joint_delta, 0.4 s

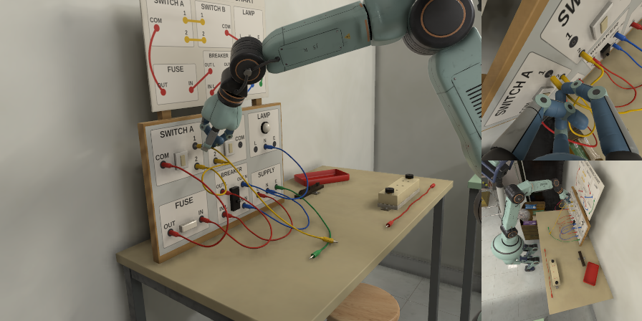R joints -28 6 86 141 -47 38, 586 179 270, 66 -9 -75, -75 -16 -64, 12, tips 0 27 99, 8 3 143, -6 1 142. Torso joints 92. Base. Camera -84 804 425, 65 -73 -21, -75 -66 -6

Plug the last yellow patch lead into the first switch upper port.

R508520471511498484498t500500500i487499493m513498492
